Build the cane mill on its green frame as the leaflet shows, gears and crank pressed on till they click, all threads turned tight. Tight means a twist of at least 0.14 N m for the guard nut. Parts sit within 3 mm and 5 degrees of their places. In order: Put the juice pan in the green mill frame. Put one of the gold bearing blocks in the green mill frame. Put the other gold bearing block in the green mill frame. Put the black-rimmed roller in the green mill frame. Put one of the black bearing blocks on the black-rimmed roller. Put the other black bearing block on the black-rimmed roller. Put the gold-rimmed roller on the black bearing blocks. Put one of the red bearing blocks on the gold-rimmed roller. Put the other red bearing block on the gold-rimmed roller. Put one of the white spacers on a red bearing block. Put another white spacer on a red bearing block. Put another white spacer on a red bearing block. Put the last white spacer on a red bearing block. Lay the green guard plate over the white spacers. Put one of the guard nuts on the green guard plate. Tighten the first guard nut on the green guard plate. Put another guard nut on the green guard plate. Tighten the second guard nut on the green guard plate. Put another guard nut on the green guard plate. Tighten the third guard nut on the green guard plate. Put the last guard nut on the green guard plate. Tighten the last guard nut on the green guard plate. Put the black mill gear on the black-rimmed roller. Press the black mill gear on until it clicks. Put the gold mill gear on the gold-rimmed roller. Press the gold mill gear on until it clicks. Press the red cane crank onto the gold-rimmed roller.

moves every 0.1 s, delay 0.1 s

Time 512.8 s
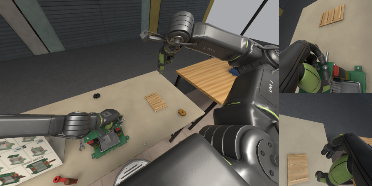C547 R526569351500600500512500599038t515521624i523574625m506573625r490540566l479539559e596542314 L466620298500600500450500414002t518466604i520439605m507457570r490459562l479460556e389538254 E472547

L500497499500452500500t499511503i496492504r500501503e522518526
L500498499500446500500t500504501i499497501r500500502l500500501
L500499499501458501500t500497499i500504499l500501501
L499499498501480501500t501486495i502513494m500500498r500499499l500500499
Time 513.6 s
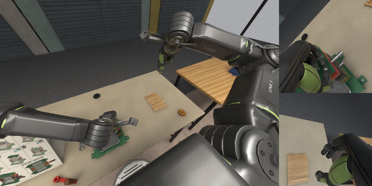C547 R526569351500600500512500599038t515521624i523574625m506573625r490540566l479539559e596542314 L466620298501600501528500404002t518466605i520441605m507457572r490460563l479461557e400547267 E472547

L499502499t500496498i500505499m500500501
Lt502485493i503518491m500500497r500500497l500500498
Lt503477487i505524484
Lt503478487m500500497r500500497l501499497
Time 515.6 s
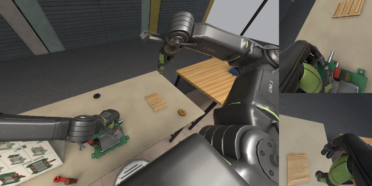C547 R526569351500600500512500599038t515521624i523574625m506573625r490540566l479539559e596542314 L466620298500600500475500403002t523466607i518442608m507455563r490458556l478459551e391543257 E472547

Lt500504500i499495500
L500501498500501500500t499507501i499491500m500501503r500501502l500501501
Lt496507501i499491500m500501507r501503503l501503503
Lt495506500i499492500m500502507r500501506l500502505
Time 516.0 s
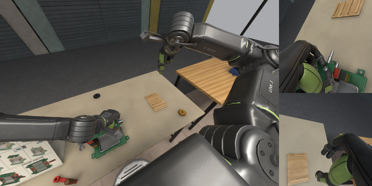C547 R526569351500600500512500599038t515521624i523574625m506573625r490540566l479539559e596542314 L466620298500600500475500403008t522470606i518438607m507455564r490458557l478459551e390543257 E472547

L500500498t494504500m500500506r500500504l500501503
Lt497501499i500498500m499500505r500499506l500500505
Lt500490497i501508497m500500502r500500503l501500503
Lt502480493i503517493m500500498r500499500l501499500
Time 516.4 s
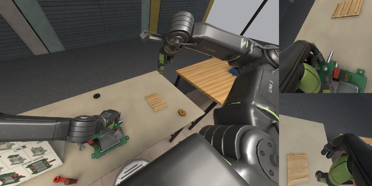C547 R526569351500600500512500599038t515521624i523574625m506573625r490540566l479539559e596542314 L466620298500600500474500403016t516476606i517431607m506456572r490460563l478461556e391543257 E472547

Lt504474488i505523487r500500497l501499497
Lt503481491i503515492m500500497r500500497
L498494500500499500500t503484493i503513494r500500499
L495485501500497500500t502493497i501506498m500500501r500500502l500500502
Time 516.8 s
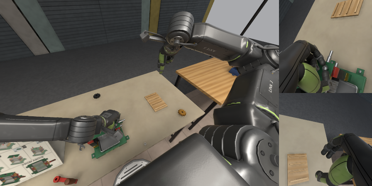C547 R526569351500600500512500599038t515521624i523574625m506573625r490540566l479539559e596542314 L466620298500600500474500403003t517466604i519440604m507457570r490459562l479460556e391543257 E472547

L488476504501490500500t499504500i497497501m500500504r500501503l500500502
L476470506501481500500t499511503i496489504m500500505r500501503
L466471507500474500500t499512504i497489504r500500502l500500502e493478483
L458472510500469500500t499506501r500500502e495478483
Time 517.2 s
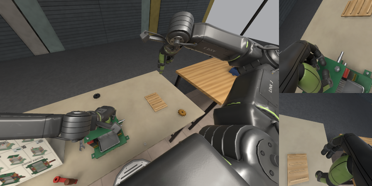C547 R526569351500600500512500599038t515521624i523574625m506573625r490540566l479539559e596542314 L460612299501600500490500401005t518467605i519438606m507457573r490460564l479460557e388537253 E472547

L456474512500466501500
L456475514500466501500
L459480520500468501500l500501501
L465489526500471500500
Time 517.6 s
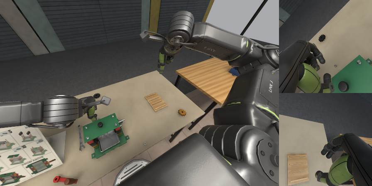C547 R526569351500600500512500599038t515521624i523574625m506573625r490540566l479539559e596542314 L442600305501600501538500408013t517473606i517433608m507457575r490460566l479460559e387529246 E472547

L475503527500472500500
L484518522500471501500
L492528515500469501500
L497534509500467501500
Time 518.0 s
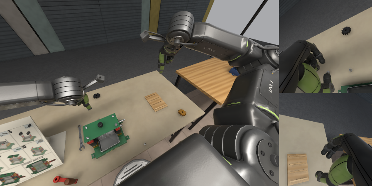C547 R526569351500600500512500599038t515521624i523574625m506573625r490540566l479539559e596542314 L430601316501600500575500433013t517473606i517433608m507457575r490460566l478461560e391530253 E472547

L499536504500466501500
L500537503501466500500
L500537503501465500500
L499537503500465500500
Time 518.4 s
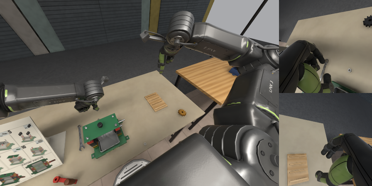C547 R526569351500600500512500599038t515521624i523574625m506573625r490540566l479539559e596542314 L429617319500600500598500479013t517473606i517433608m507457575r490460566l478461560e401542266 E472547

L499537503500466500500
L500537504501466500500
L500537504501466500500
L500534504501468500500
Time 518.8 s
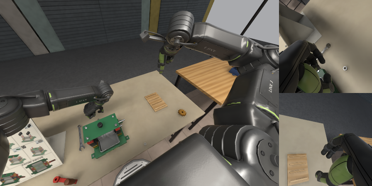C547 R526569351500600500512500599038t515521624i523574625m506573625r490540566l479539559e596542314 L429634321500600500595500532013t517473606i517433608m507457575r490460566l478461560e411557273 E472547

L499527503501473500500e520537503
L499519502500481500500e516532500
L498511500500489500500e511520500
L499504499
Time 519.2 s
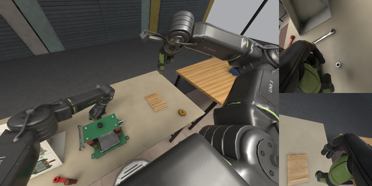C547 R526569351500600500512500599038t515521624i523574625m506573625r490540566l479539559e596542314 L429647322500600500574500567013t517473606i517433608m507457575r490460566l478461560e420572275 E472547

hold
hold
L500498499
hold
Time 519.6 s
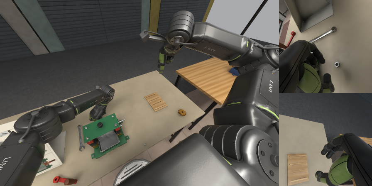C547 R526569351500600500512500599038t515521624i523574625m506573625r490540566l479539559e596542314 L428648322500600500572500569013t517473606i517433608m507457575r490460566l478461560e421574275 E472547

L499500499500499500500
L494507499500496500500
L489516500501494500500e506517497
L488521500501493499500
L490522499500494499500
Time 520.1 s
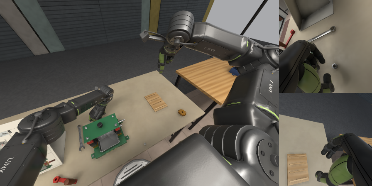C547 R526569351500600500512500599038t515521624i523574625m506573625r490540566l479539559e596542314 L426652323500600500568500573013t517473606i517433608m507457575r490460566l478461560e422578275 E472547

L494515499500497500500
L498509498
hold
L500500499
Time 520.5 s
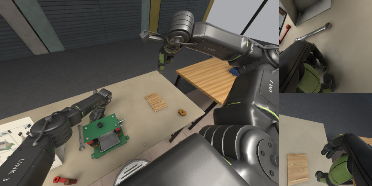C547 R526569351500600500512500599038t515521624i523574625m506573625r490540566l479539559e596542314 L423659323500600500564500577013t517473606i517433608m507457575r490460566l478461560e426582274 E472547

hold
hold
L500499497
L499499497t500495500i500505500
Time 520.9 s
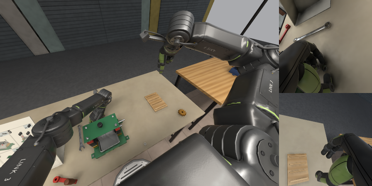C547 R526569351500600500512500599038t515521624i523574625m506573625r490540566l479539559e596542314 L423659323500600500564500577013t517473606i517433607m507457575r490460566l478461560e426582275 E472547

hold
Lt501496500
L500499498i501504500
Lt500499500i500504500
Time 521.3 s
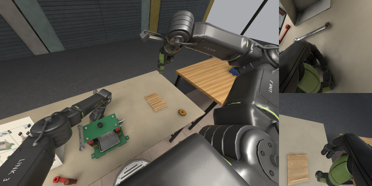C547 R526569351500600500512500599038t515521624i523574625m506573625r490540566l479539559e596542314 L423659323500600500564500577006t517469606i518437607m507457575r490460566l478461560e425582274 E472547

Lt500498500i501504501
Lt500497500i500504501
Lt500497500i500505500
Lt500500499i500501499m500500499
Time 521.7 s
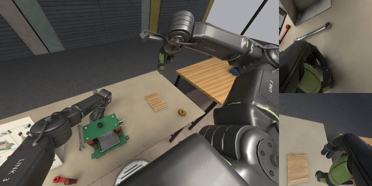C547 R526569351500600500512500599038t515521624i523574625m506573625r490540566l479539559e596542314 L423659322500600500564500577003t517467607i518441608m507457575r490460566l478461560e425582274 E472547

Lt501498498i501503498m500500497r500500498l501499498
Lr500500497
L500495498t500496498i500504498m500500497r500500497l501500497
L500490498m500500497r500500497l500500497
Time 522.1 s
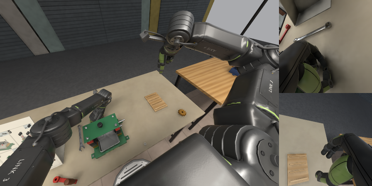C547 R526569351500600500512500599038t515521624i523574625m506573625r490540566l479539559e596542314 L423659322500600500564500577002t518466606i519442608m507457572r490460565l479461558e425582274 E472547

L499485499m500500497r500500497
L499481499i501504498m500500497r500500497l500500498
L499483498m500500497r500500497l500499498
L499488498
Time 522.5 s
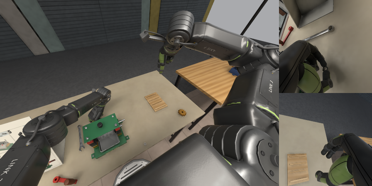C547 R526569351500600500512500599038t515521624i523574625m506573625r490540566l479539559e596542314 L423654323500600500564500577002t518466606i518442608m507457569r490460561l479461555e422579274 E472547

Lt500497499m500500497r500499498l500499498
L500497499
hold
L500499498m500499499r499498499
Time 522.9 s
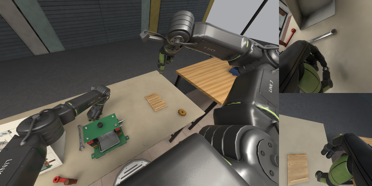C547 R526569351500600500512500599038t515521624i523574625m506573625r490540566l479539559e596542314 L423651323500600500564500577002t518466606i519442608m507456565r491460558l478459553e420578274 E472547

hold
L501496499
L507482500
L515466502
L520452504
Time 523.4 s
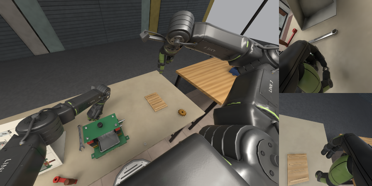C547 R526569351500600500512500599038t515521624i523574625m506573625r490540566l479539559e596542314 L425648323500600500564500577002t518466606i519442608m507456564r490458557l478459552e420576274 E472547

L524444504
L526441501500498500500e511456510
Re500500500 L527446496500496500500e514450509
Re501501500 L530458484500492500500e509459504
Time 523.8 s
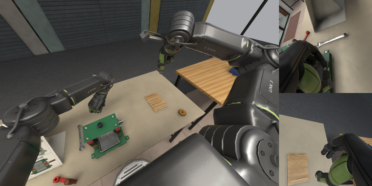C547 R526569351500600500512500599038t515521624i523574625m506573625r490540566l479539559e596542314 L435625325500600500563499577002t518466606i519442608m507456564r490458557l478459552e422562278 E472547

L535473471499489500500e503474500
L540488464499491500500
L542499465499494500500e504506501
L534504473e507512503
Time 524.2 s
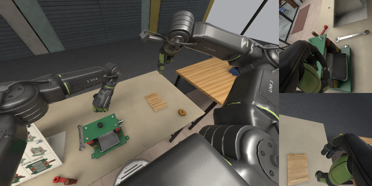C547 R526569351500600500512500599038t515521624i523574625m506573625r490540566l479539559e596542314 L451612315500600500553500585002t518466606i519442608m507456564r490458557l478459552e423549278 E472547

L524504482500499499500
L512502490
hold
hold
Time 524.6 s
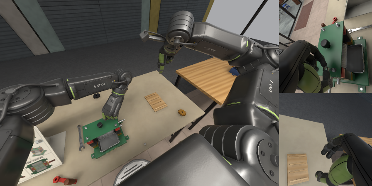C547 R526569351500600500512500599038t515521624i523574625m506573625r490540566l479539559e596542314 L462614308500600500551500586002t518466606i519442608m507456564r490458557l478459552e425552279 E472547

hold
hold
hold
L499501500
L497504501
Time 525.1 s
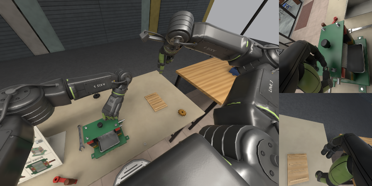C547 R526569351500600500512500599038t515521624i523574625m506573625r490540566l479539559e596542314 L462614307500600500551500586002t518466606i519442608m507456564r490458557l478459552e425552279 E472547

L496505501
L497505500
L498504499
L499503499
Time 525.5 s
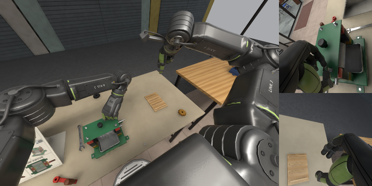C547 R526569351500600500512500599038t515521624i523574625m506573625r490540566l479539559e596542314 L461616308500600500551500586002t518466606i519442608m507456564r490458557l478459552e425554279 E472547

hold
L500501498500501500500
L500501498500504500500
L500502498500508500500
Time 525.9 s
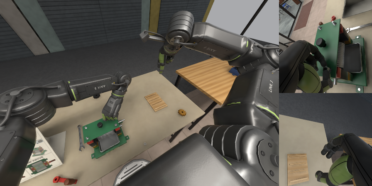C547 R526569351500600500512500599038t515521624i523574625m506573625r490540566l479539559e596542314 L461617308500600500551500586002t518466606i519442608m507456564r490458557l478459552e425554279 E472547

L499502498500513500500
L499502498500518500500e502504501
L499502498500526500500
L498503498500534500500e499500500
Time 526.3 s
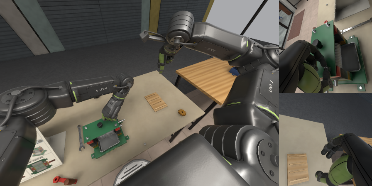C547 R526569351500600500512500599038t515521624i523574625m506573625r490540566l479539559e596542314 L460618308500600500567500575002t518466606i519442607m507456564r490458557l478459552e425554279 E472547

L498503499500543500500e493503498
L498503499500550500500e487503496
L498503499500553500500e482502494
L498502500500554500500e475505491
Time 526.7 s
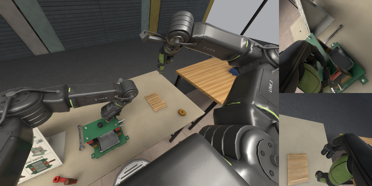C547 R526569351500600500512500599038t515521624i523574625m506573625r490540566l479539559e595542314 L460619308500600500598500522002t518466606i519442607m507456564r490458557l478459552e422554278 E472547

L498502500500554500500
L499502500500553500500e471489486
L499502500500553500500
L500502500500554499500
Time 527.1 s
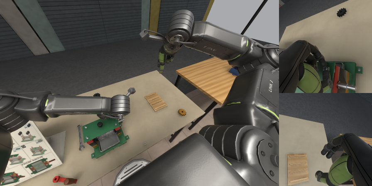C547 R526568351500600500512500599038t515521624i523574625m506573625r490540566l479539559e596542314 L459618309500600500583500445002t517466606i519442607m507456564r490458557l478459552e410552274 E472547

L500502500500555500500
L500501499500554500500
L501501499500553500500
L501501499500552499500
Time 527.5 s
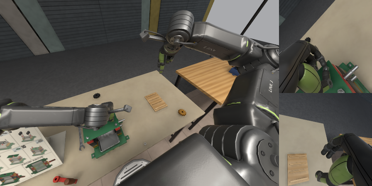C547 R526569351500600500512500599038t515521624i523574625m506573625r490540566l479539559e596542314 L459619310500600500517500402002t517466606i519442607m507456564r490458557l478459552e395546262 E472547

L501501498500546499500
L501501498500537499500
L501501497500533499500e505476498
L501501498500524499500t500499500i500502499
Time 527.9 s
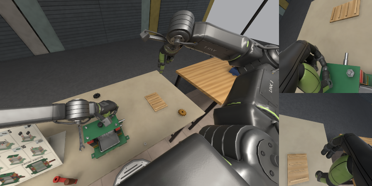C547 R526569351500600500512500599038t515521624i523574625m506573625r490540566l479539559e596542314 L460619310499600499452499412002t517466606i519442607m507456564r490458557l478459552e388540253 E472547

L500500499501511499500t500501500i500500499
Lt500503500i500497500
Lt500505500i500495500
L500500499500500500500t500506501i499493500m500501503r500500502l500500502
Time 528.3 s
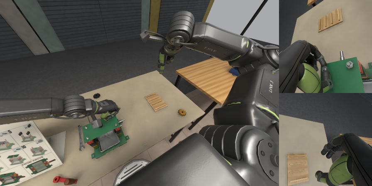C547 R526569351500600500512500599038t515521624i523574625m506573625r490540566l479539559e596542314 L460619310500600500433500425004t517467606i518440607m507456564r490458557l478459552e390535253 E472547

L500499499t500503500i499495500m500500506r500500504l500501504
Lm500501507r500501503
L500499498500490500500m500500506r500500502l500500503e495515499
L499498498500477500500m500500504r500500502l500500502e489534497
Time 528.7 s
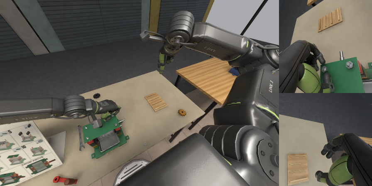C547 R526569351500600500512500599038t515521624i523574625m506573625r490540566l479539559e596542314 L460620310500600500433500425012t517472606i518434607m507456570r490458561l478460556e390535253 E472547

L498497499500469500500r500500502e491536499
L498497499500464500500r500500502l501500501
L499498499500455500500r500500502l501500501
L500499499500448501500m499500501
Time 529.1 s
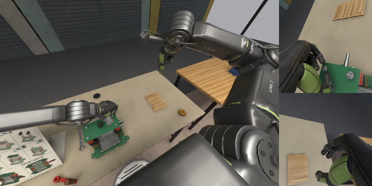C547 R526569351500600500512500599038t515521624i523574625m506573625r490540566l479539559e596542314 L460619310500600499471499404012t517472606i517434607m507456573r490459563l478460558e387548254 E472547

L501500498500443501500l500501501
L501500497500441501500r500501501e544507537
L500500497500441501500
Re500500500 L500500497499442501500r500501501e547495528
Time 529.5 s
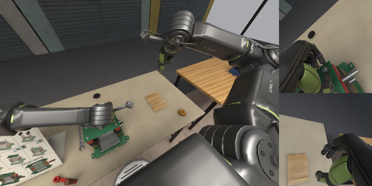C547 R526569351500600500512500599038t515521624i523574625m506573625r490540566l479539559e596542314 L460619310501600500552499414012t517472606i518434607m506456574r490459565l478461559e401553267 E472547

L501500497499442501500
L501498498500441501500
L501500497499441500500e529511512
L500500497499442500500e526499510
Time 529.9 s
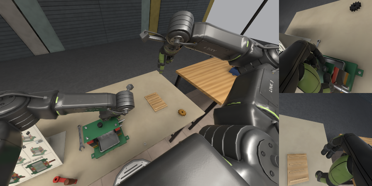C547 R526569351500600500512500599038t515521624i523574625m506573625r490540566l479539559e596542314 L460619309501600501599499486012t517472606i518434607m506456574r490460566l478461559e417556277 E472547

L500499498500442501500e520496507
L501499499500442501500
L501499499500442500500e502510500
L500499499500442499500
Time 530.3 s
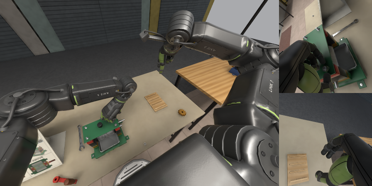C547 R526569351500600500512500599038t515521624i523574625m506573625r490540566l479539559e596541314 L460619309500600500574500567012t517472606i518434607m506456574r490460566l478461559e425557279 E472547

L500499500501443500500
L500499500500441500500
L499499500500442500500
L499499500500443500500
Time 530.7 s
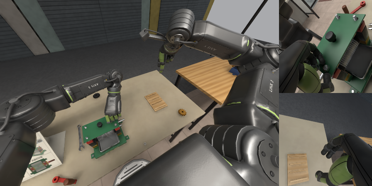C547 R526568351500600500512500599038t515521624i523574625m506573625r490540566l479539559e595541314 L461619309500600500494500600012t517472606i518434607m506456574r490460566l478461559e419561277 E472547

L499498500501442500500
L499498500501441500500t500495501i500504501
L499499499501442499500
L499499498501448499500i500505500
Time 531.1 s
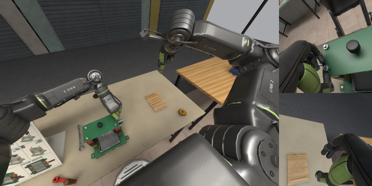C547 R526568351500600500512500599038t515521624i523574625m506573625r490540566l479539559e596541314 L461618310499600500419499559010t517471606i518434608m506456574r490460566l478461559e402563267 E472547

L499499498500468499500i501506500
L500500499500488499500i501506500
L500500499501497500500t501498500i501506500
L500500499501499500500t501503499i501506499
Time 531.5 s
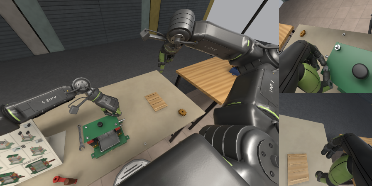C547 R526568351500600500512500599038t515521624i523574625m506573625r490540566l479539559e596541314 L461618311500600499401500511003t517467607i518441609m506456574r490460566l478461559e392563259 E472547

L499500498500501500500t500499498i500503498l501500500
L499500498500508500500t500494496i500505496m500500497r500500498l501499498
L499500498501528501500t501490496i501507495r500500497
L500500498501548501500i502508495m500500497r500500497l501500497
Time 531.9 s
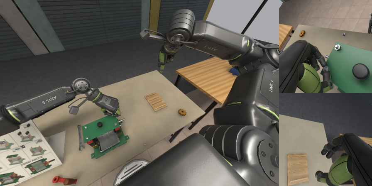C547 R526568351500600500512500599038t515521624i523574625m506573625r490540566l479539559e596541314 L460619310500600500401500515002t517467606i518443608m506456574r490460565l479461559e392563259 E472547

L501499498500557500500t501492497i502510495m500500497r500500497l501500498
L500499498500559500500m500500497r500500497l500500498
L499500497500558500500m500500497r500500497l500500498
L499500497500558501500m500500497r500500497l500500498
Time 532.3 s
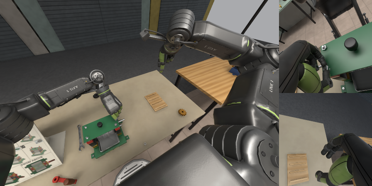C547 R526568351500600500512500599038t515521624i523574625m506573625r490540566l479539559e596541314 L461619310500600500441500581001t518466605i519443608m506456569r490460561l479460556e408563272 E472547

L499500497500558501500
L498500498500559500500m501500497r500499497l500499498
L498500498500559500500
L498500498501558501500i502510494m500500497l500499498
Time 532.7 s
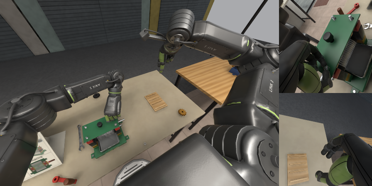C547 R526568351500600500512500599038t515521624i523574625m506573625r490540566l479539559e595541314 L461619309501600500525500597001t517465606i519443608m506456566r490460558l479460553e423560278 E472547

L498500499501558500500
L498500500500559500500m500499499r500499499l500499499e496489499
L498500500500559500500e488497497
L498500500501559500500e480502494
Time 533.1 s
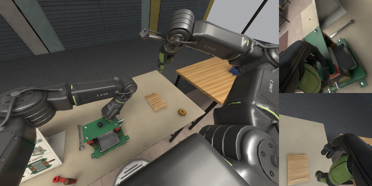C547 R526568351500600500512500599038t515521624i523574625m506573625r490540566l479539559e595541314 L460619309500600500590500543001t517465606i519443608m506456563r490459556l478459551e424555279 E472547

L499500501501558499500r499498499e473501490
L499499501500558499500
L499499501500558499500
L500499500501559499500
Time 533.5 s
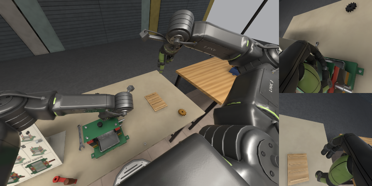C547 R526568351500600500512500599038t515521624i523574625m506573625r490540566l479539559e596541314 L459619309500600499591500458001t517466606i519443608m507455563r490457556l478458551e413553275 E472547

L500499500501559499500
L500499500500559499500
L501499500500558499500
L501499500500556499500
